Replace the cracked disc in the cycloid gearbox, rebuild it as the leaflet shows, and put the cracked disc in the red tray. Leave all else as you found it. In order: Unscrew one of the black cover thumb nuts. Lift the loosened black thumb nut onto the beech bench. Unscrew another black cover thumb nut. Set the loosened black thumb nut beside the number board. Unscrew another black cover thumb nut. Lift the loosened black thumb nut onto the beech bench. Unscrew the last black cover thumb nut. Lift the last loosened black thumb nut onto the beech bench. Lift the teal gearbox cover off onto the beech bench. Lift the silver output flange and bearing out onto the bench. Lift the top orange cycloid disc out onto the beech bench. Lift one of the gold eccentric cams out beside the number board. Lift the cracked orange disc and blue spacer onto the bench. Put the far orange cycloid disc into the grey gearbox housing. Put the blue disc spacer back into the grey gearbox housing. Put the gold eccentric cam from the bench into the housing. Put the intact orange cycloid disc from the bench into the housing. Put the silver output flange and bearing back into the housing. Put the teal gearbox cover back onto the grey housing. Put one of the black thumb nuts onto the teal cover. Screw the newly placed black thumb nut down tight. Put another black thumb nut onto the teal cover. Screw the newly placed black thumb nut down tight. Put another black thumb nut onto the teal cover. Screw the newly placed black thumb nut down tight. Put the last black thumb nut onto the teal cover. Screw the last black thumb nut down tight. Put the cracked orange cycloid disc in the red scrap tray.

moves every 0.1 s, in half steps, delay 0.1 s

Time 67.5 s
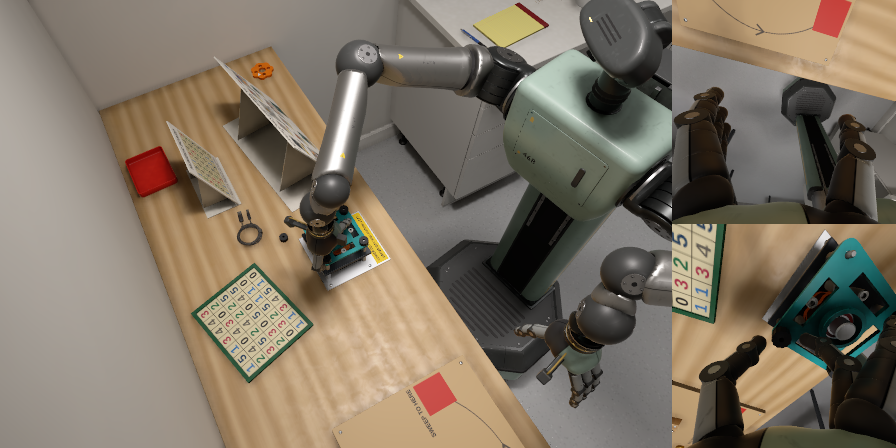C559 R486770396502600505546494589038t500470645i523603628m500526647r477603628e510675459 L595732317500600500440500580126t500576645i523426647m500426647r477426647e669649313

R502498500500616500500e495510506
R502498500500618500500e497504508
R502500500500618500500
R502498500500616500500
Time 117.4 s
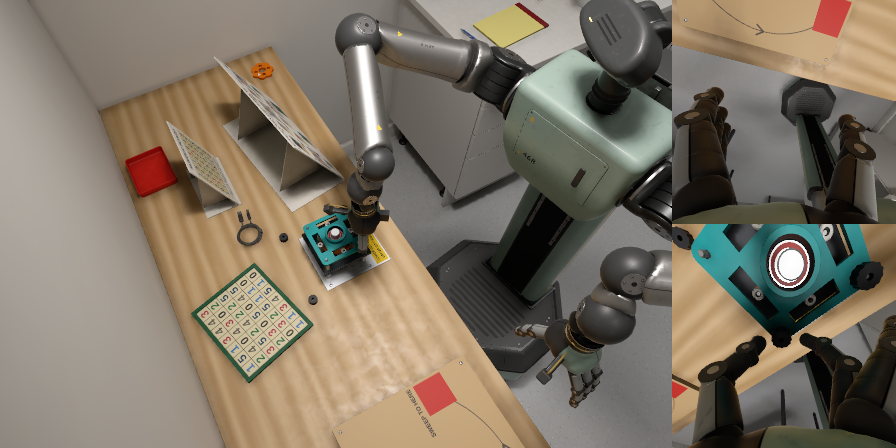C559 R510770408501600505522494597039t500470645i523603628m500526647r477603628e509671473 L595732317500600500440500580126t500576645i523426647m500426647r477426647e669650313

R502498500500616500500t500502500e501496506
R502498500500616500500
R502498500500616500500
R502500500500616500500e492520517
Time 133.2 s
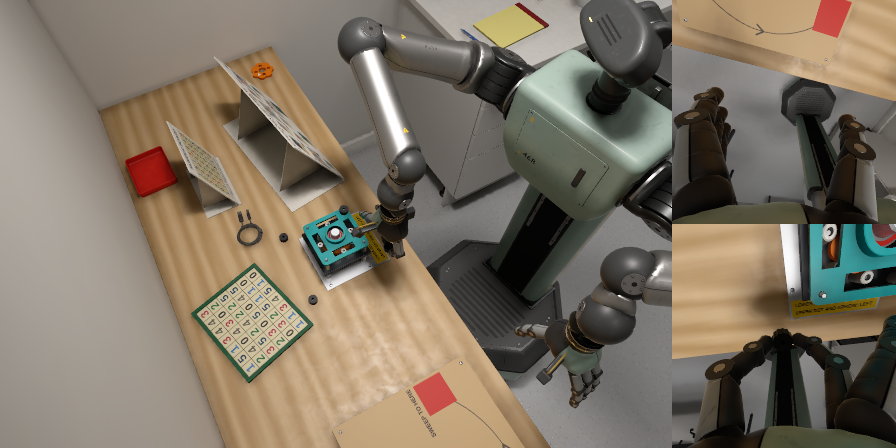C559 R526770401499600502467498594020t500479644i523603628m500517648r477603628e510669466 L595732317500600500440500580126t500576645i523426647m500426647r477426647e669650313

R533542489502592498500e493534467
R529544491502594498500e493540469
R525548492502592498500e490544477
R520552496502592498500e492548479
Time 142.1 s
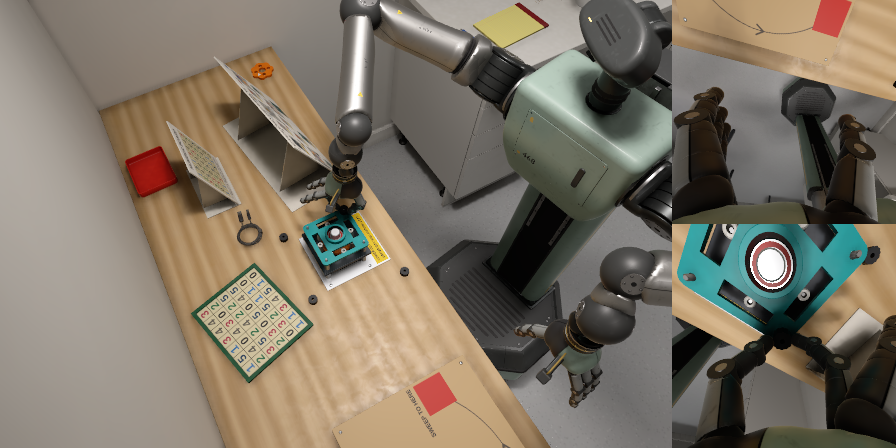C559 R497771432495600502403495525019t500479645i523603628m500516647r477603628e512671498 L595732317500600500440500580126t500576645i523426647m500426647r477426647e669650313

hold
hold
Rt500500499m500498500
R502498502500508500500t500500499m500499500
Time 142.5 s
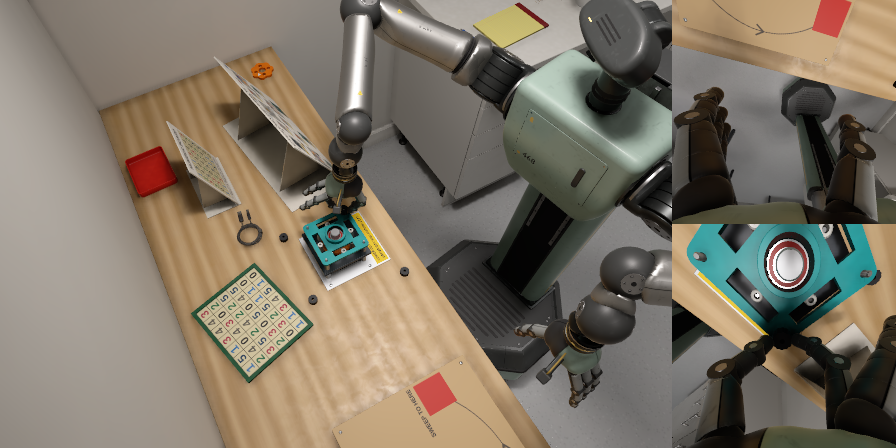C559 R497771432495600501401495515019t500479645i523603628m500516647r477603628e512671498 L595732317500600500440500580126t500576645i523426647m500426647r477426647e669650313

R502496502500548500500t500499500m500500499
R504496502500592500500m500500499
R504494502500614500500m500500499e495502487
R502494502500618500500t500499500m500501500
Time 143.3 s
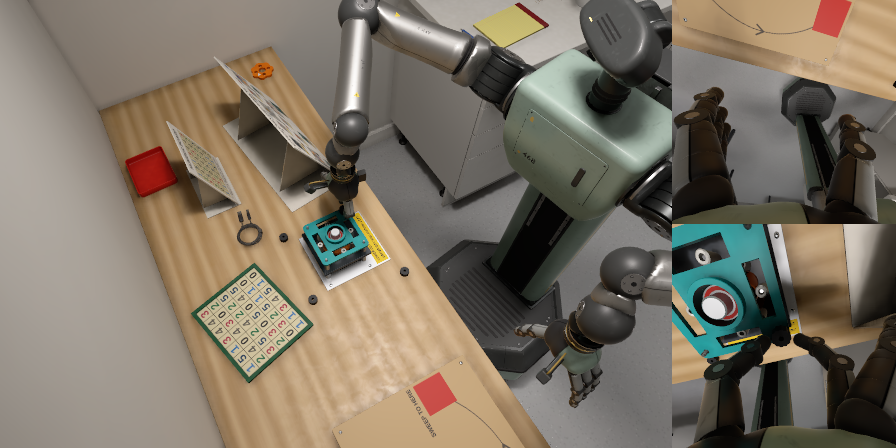C559 R498770432499600505481495598028t500474645i523603628m500520647r477603628e511674497 L595732317500600500440500580126t500576645i523426647m500426647r477426647e669650313

R504498500500618500500t500499500
R504500500500614500500t500502500e497512506
R502498500500618500500
R502498500500618500500
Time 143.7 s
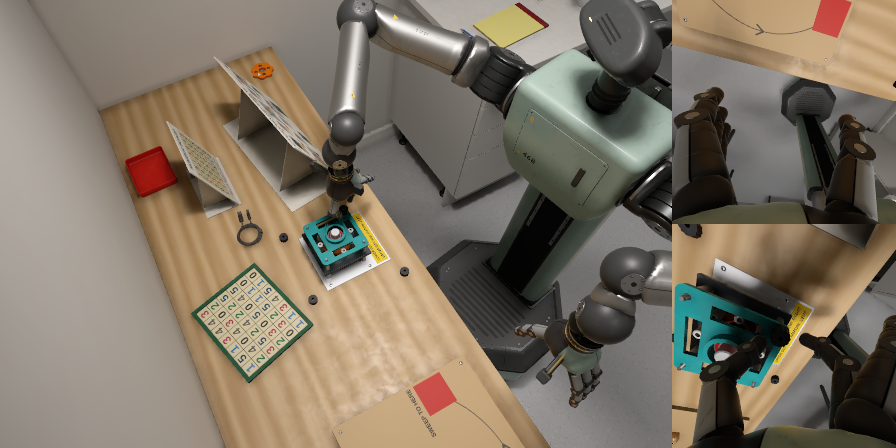C559 R498770432503600505562494578037t500471645i523603628m500526647r477603628e510676498 L595732317500600500440500580126t500576645i523426647m500426647r477426647e669650313

R502498500500616500500e502502504
R502498500502616500500e504492504
R502498498500616500500
R502500500500618500500e501512512
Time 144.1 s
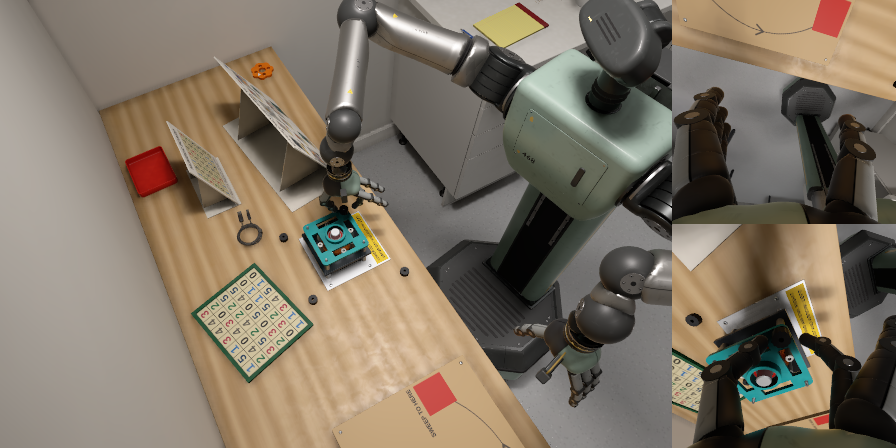C559 R498770432505600501600495503036t500472645i523603628m500526647r477603628e511677500 L595732317500600500440500580126t500576645i523426647m500426647r477426647e669650313

R500498500500614500500
R500498500500614500500
R502498500500616500500e499510508
R500498500500616500500
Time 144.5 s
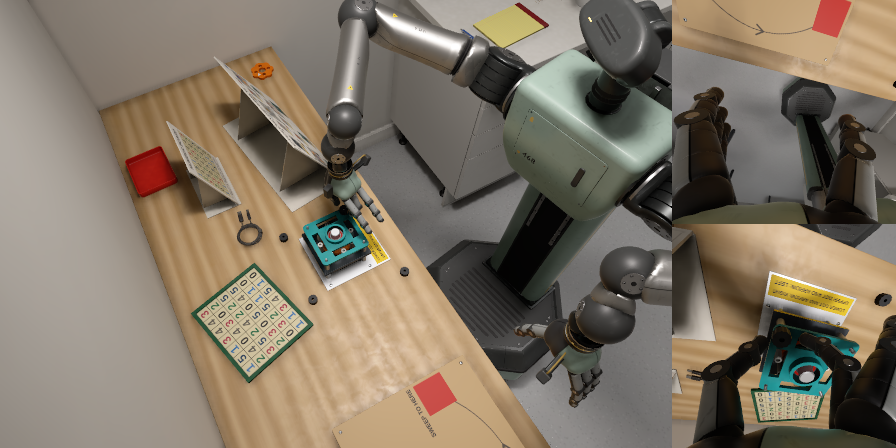C559 R498770431503600497566495425036t500472645i523603628m500526647r477603628e511680503 L595732317500600500440500580126t500576645i523426647m500426647r477426647e669650313

R500498500500616500500e500500498
R502500502500616500500e502488496
R500500500500614500500
R500502500500618500500e497500492
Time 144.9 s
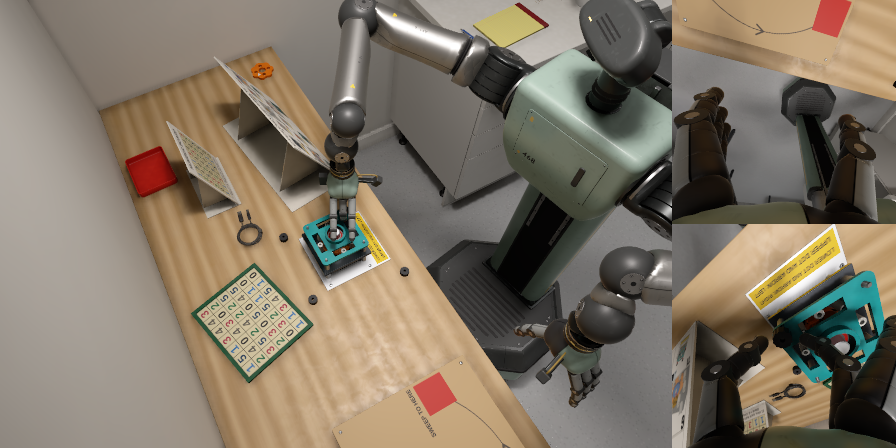C559 R498770431499600496486496401036t500472645i523603628m500526647r477603628e511680504 L595732317500600500440500580126t500576645i523426647m500426647r477426647e669650313

R500504502500618500500
R500502502500610500500
R502502502500570500500
hold
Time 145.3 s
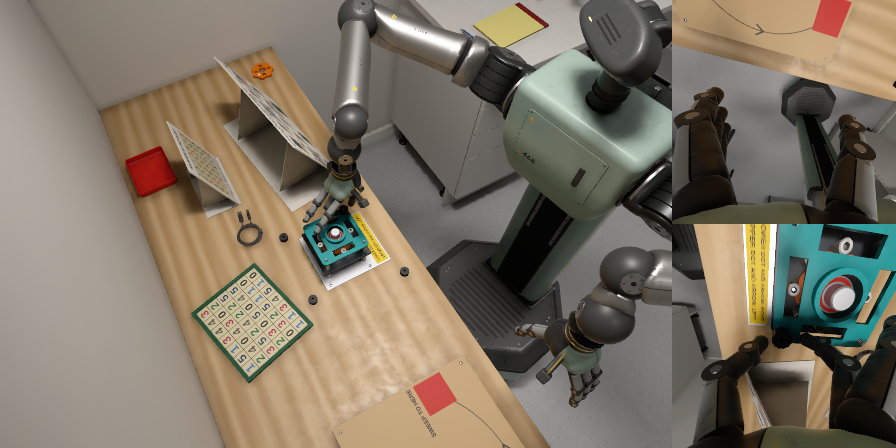C559 R497771431496600498416495446036t500472645i523603628m500526647r477603628e510681503 L595732317500600500440500580126t500576645i523426647m500426647r477426647e669650313

hold
hold
R502498502500500500500t500506500m500487500
hold
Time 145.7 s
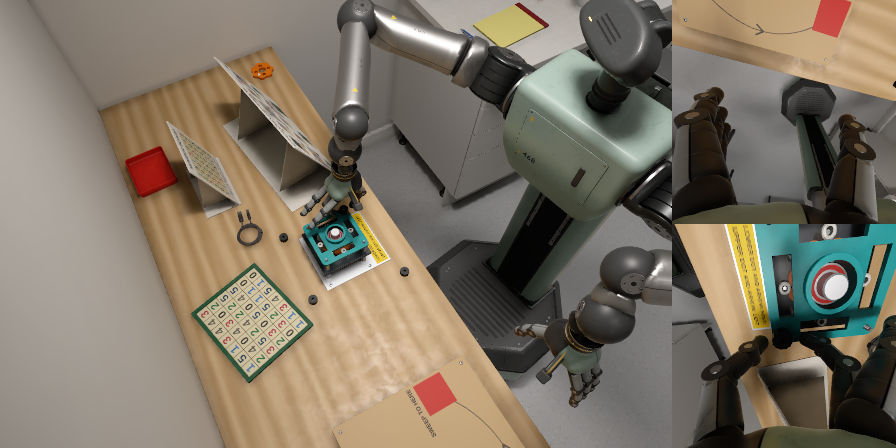C559 R497771431495600498411495455036t500472645i523603628m500526647r477603628e510681503 L595732317500600500440500580126t500576645i523426647m500426647r477426647e669649313

R502498500
hold
Rt500502500m500492498
Rt500504499m500490496
Rt500505498m500487494
Rt500507498m500486494
Rt500508497m500484493
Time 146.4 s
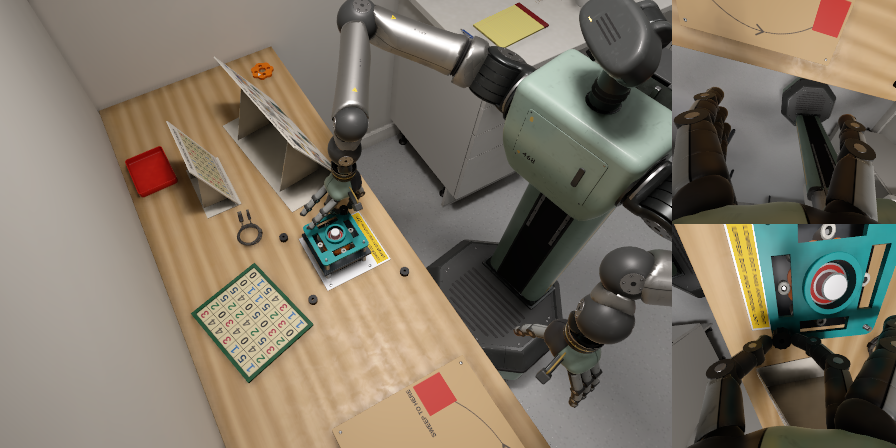C559 R497771431496600498411495456020t500478645i523603628m500515647r477603628e510681503 L595732317500600500440500580126t500576645i523426647m500426647r477426647e669650313

Rm500483493
Rt500509497m500482492
hold
R504498502500492500500e500494496
R504498500500452500500e502492500
R504498500500408502500
R504496500500388500500
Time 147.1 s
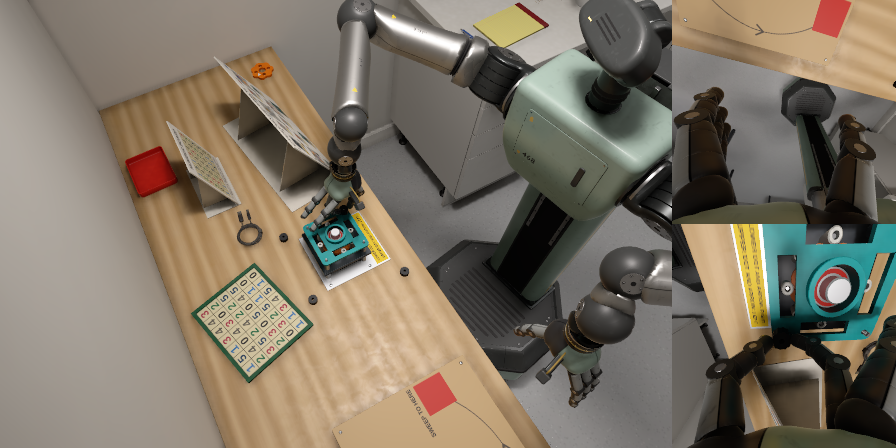C559 R497771431496600498418495443019t500478645i523603628m500515647r477603628e511680503 L595732317500600500440500580126t500576645i523426647m500426647r477426647e669650313

R504496500500384500500e502492500
R506498501500382500500
R506498501500384500500
R506498503500384500500e501490492
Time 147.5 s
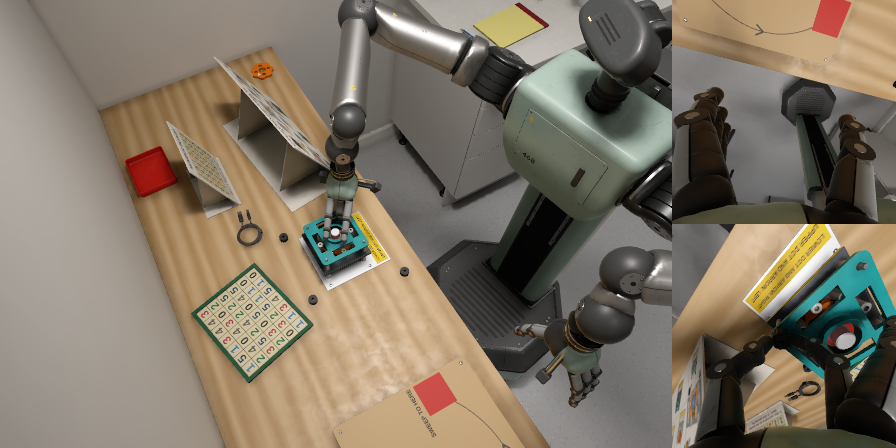C559 R498771431499600496489495401019t500478645i523603628m500515647r477603628e511680504 L595732317500600500440500580126t500576645i523426647m500426647r477426647e669649313

R504498502500384500500
R506496503500382500500t500501500m500497500e500484484
R504498502500382500500t500502500m500496499
R504498504500382500500t500503500m500494499
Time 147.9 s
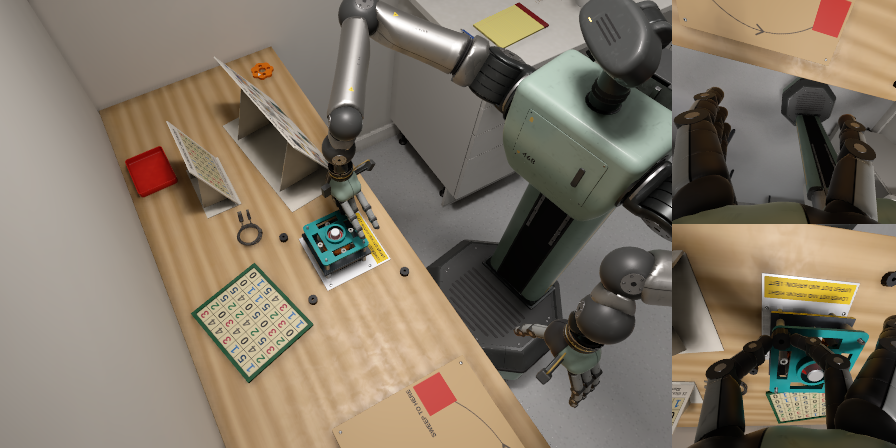C559 R498771431503600497569495427020t500477645i523603628m500515647r477603628e511677502 L595732317500600500440500580126t500576645i523426647m500426647r477426647e669650313

R504498504500384500500t500506499m500492498e500482478
R504498502500384500500t500508498m500490497
R502498502500386500500t500509497m500489495
R502500504500384500500e500482476
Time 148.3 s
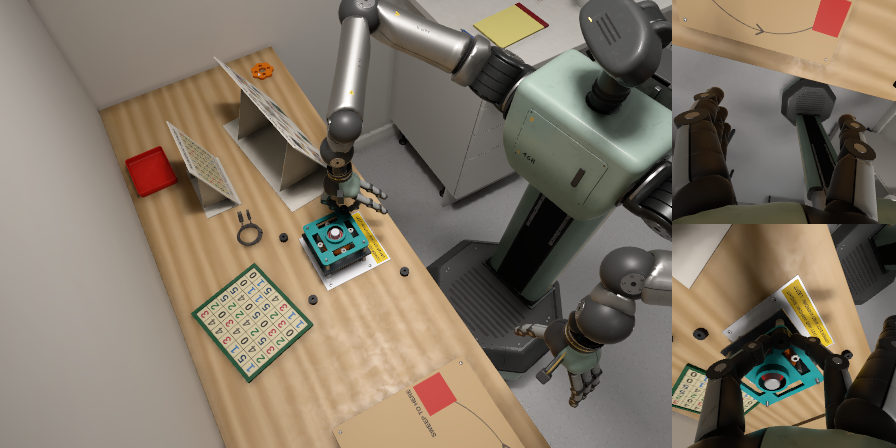C559 R498771432505600501600495506020t500477646i523603628m500514648r477603628e511674499 L595732317500600500440500580126t500576645i523426647m500426647r477426647e669650313

R502498502500384500500
R502498502500384500500t500503499m500498499
R502498502500386500500t500504499m500496499
R502498502500382500500t500505498m500494498
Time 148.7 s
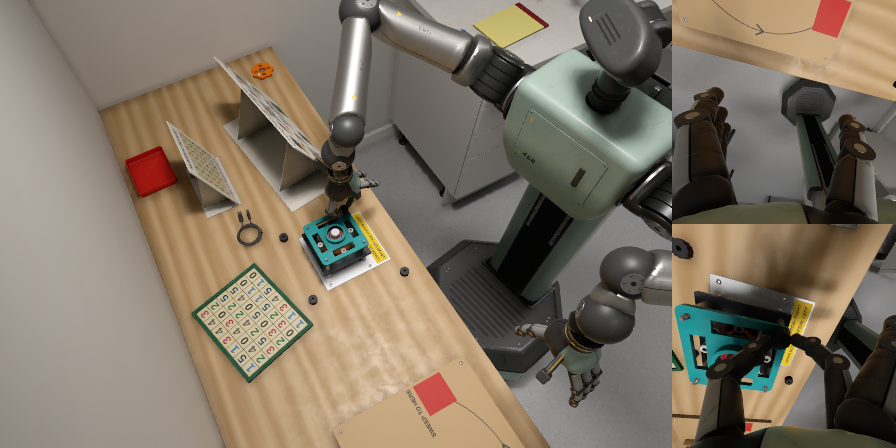C559 R498771432503600505560494580020t500477645i523603628m500515647r477603628e512670495 L595732317500600500440500580126t500576645i523426647m500426647r477426647e669650313

R502498502500384500500t500506498m500492497
R502498502498384500500t500508497m500490496
R500498500498382500500t500509497m500488495e497508506
R500498500500382500500
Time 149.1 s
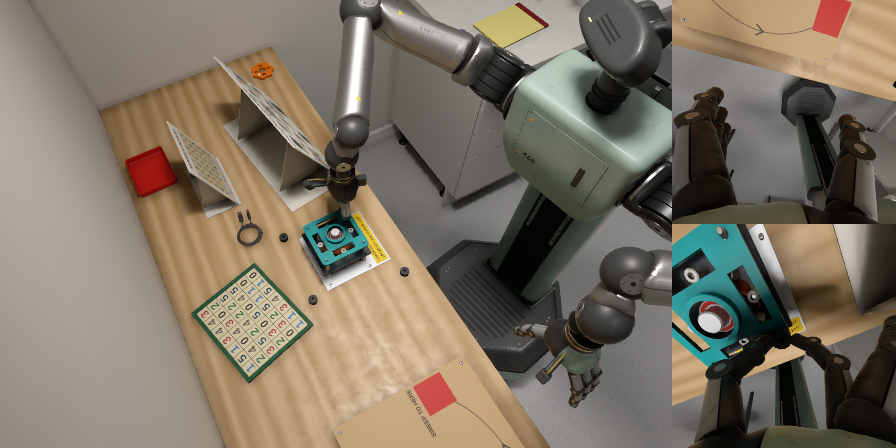C559 R498771432499600506478494597020t500478645i523603628m500515647r477603628e512668494 L595732317500600500440500580126t500576645i523426647m500426647r477426647e669650313

R502498500500382502500t500501500m500497499
R502498500498384500500t500502500m500495499
R502498500498394500500m500493498
R502498500500432500500t500504500m500490497
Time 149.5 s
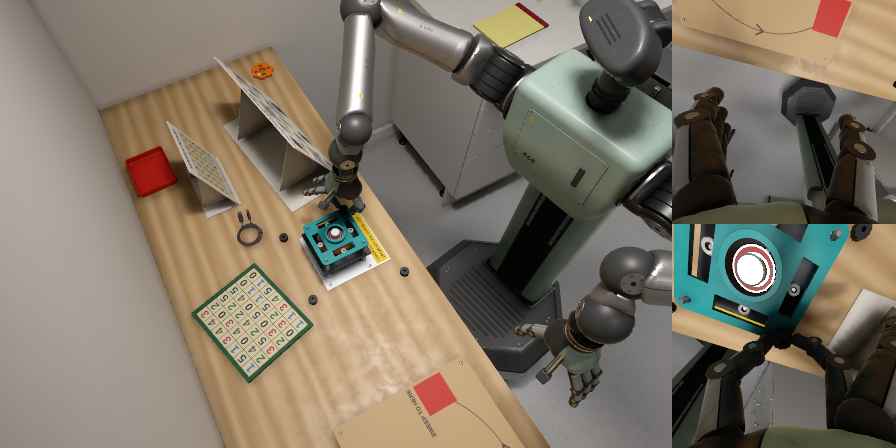C559 R497771432495600503411494545021t500478645i523603628m500516647r477603628e513669497 L595732317500600500440500580126t500576645i523426647m500426647r477426647e669649313

R502498500500474500500t500505499m500487496
Rt500506499m500485495
hold
Rt500501499m500498499
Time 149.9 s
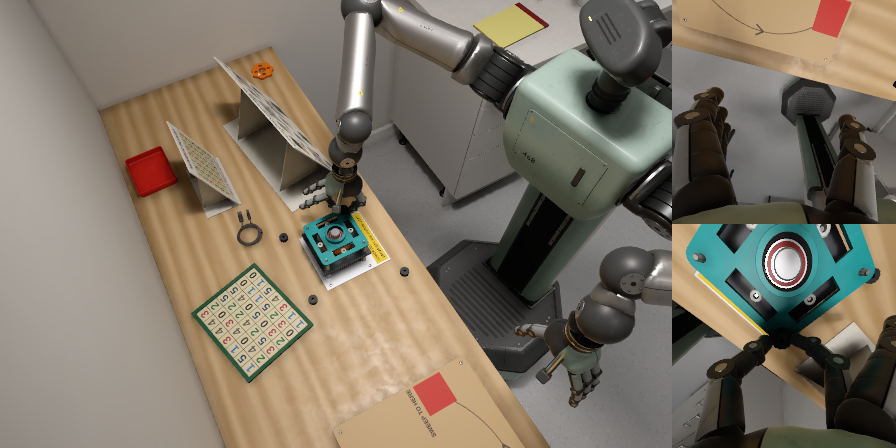C559 R497771432495600501401495516020t500478646i523603628m500515647r477603628e513669498 L595732317500600500440500580126t500576645i523426647m500426647r477426647e669649313

Rt500500499m500499500
R504498500500508500500t500499500m500501500
R502496502500550500500
R502496502500592500500t500499500m500500499
R504496502500612500500t500499500m500500499e495504486
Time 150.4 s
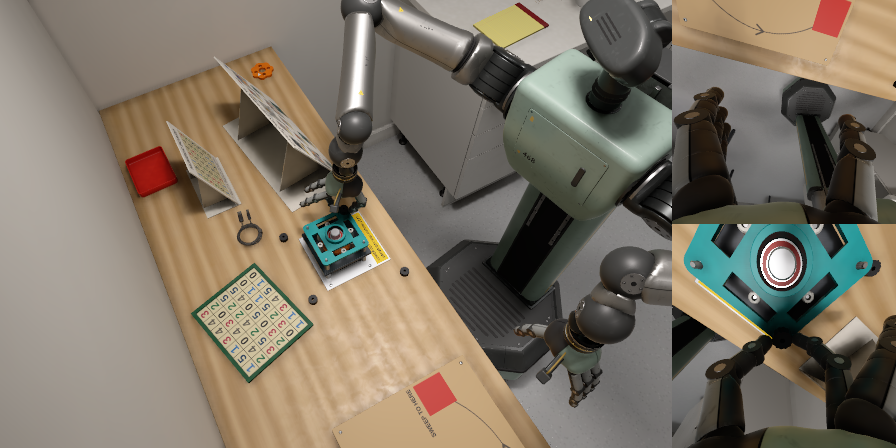C559 R497770432495600502405495531023t500477645i523603628m500517648r477603628e513669497 L595732317500600500440500580126t500576645i523426647m500426647r477426647e669649313

R504494502500618500500t500496500m500502500
R502494502502618500500t500494500m500508500
R502496502500618500500t500493499m500510499
R504498502500614500500t500496499m500507499e496510496
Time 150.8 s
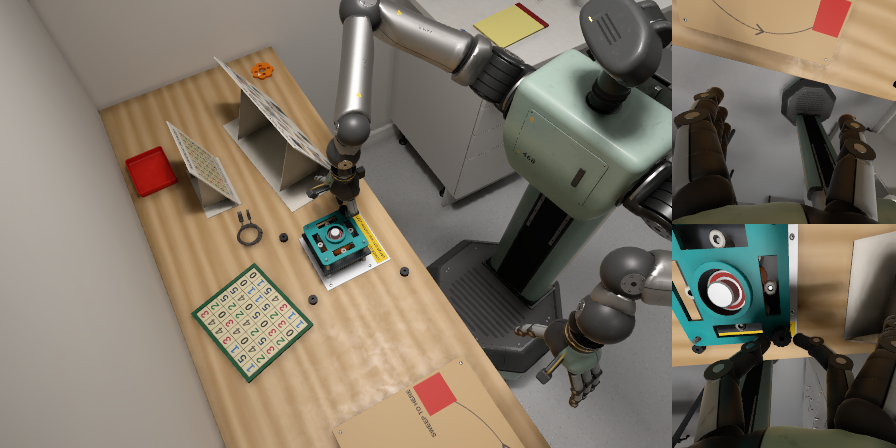C559 R498770432498600505462494592028t500474646i523603628m500519648r477603628e512671496 L595732317500600500440500580126t500576645i523426647m500426647r477426647e669649313

R504498502500614500500t500500499
R504498500500616500500t500502500
R504500500500616500500
R502500498502618500500e496510504
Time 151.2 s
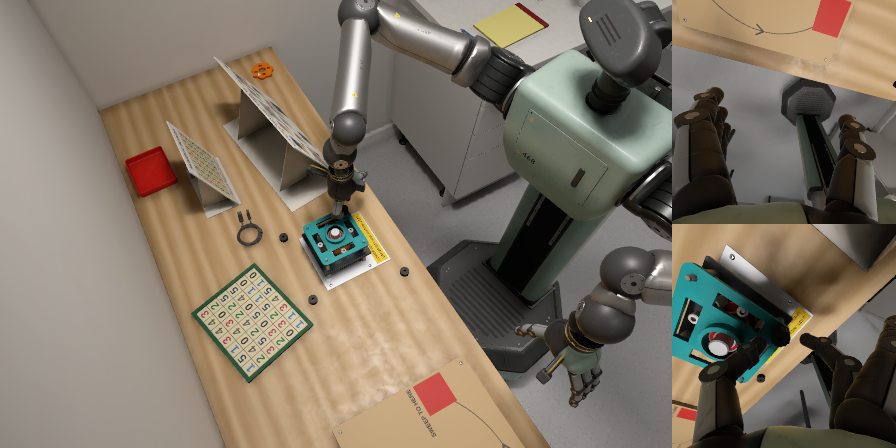C559 R498769432502600505545495589038t500471645i523603628m500526647r477603628e511674497 L595732317500600500440500580126t500576645i523426647m500426647r477426647e669650313

R502498500502618500500
R502498500500616500500
R502498500500618500500e499518514
R502498498500618500500
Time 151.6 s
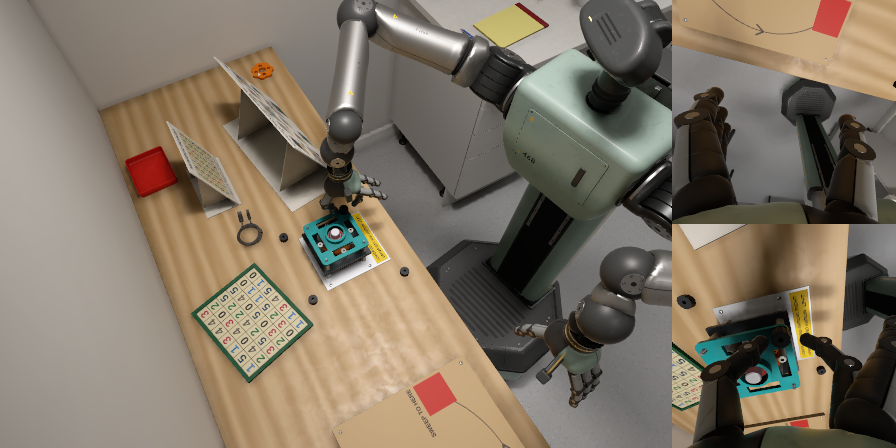C559 R498770432505600502597495523037t500472645i523603628m500526647r477603628e510677499 L595732317500600500440500580126t500576645i523426647m500426647r477426647e669649313

R502498498500616500500e501510510
R500500500500618500500
R500498500500616500500e501506508
R502498500500616500500e504492504
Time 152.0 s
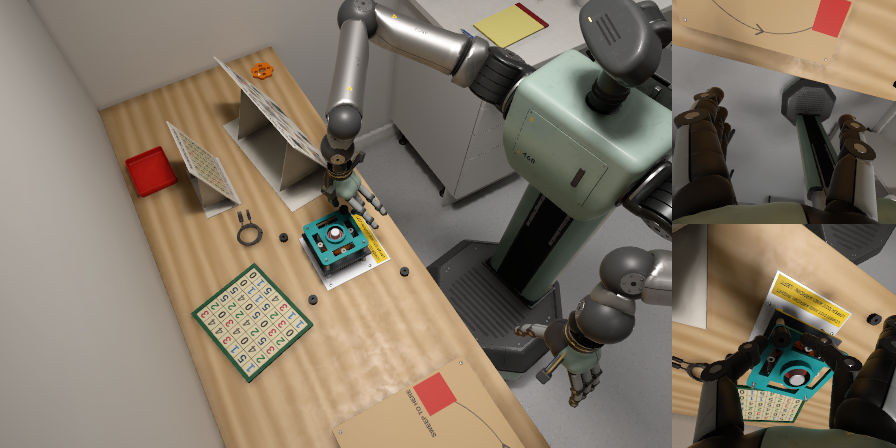C559 R498770431504600498579495439036t500472645i523603628m500526647r477603628e511680503 L595732317500600500440500580126t500576645i523426647m500426647r477426647e669650313

R500498500500618500500
R500498500500616500500e500502502
R502500500500616500500
R500502502500614500500
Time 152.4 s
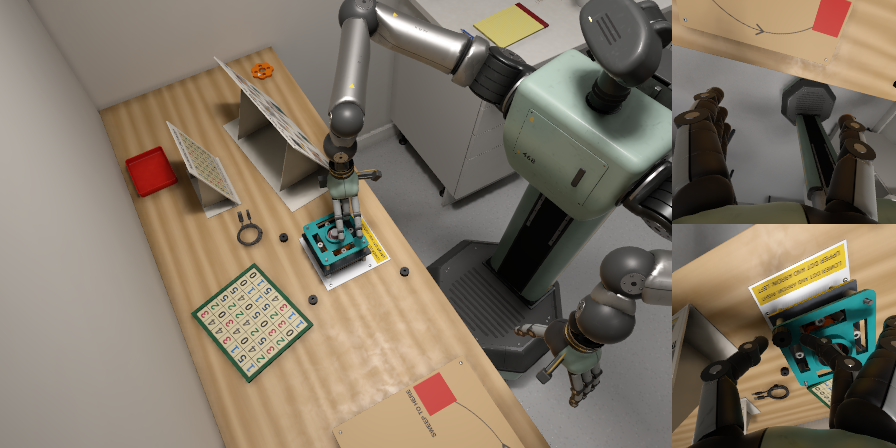C559 R498770431500600496504496400036t500472645i523603628m500526647r477603628e511680504 L595732317500600500440500580126t500576645i523426647m500426647r477426647e669650313

R500504502500618500500e499492488
R500504502500616500500e501480488
R502502502500610502500
R502502502500568500500
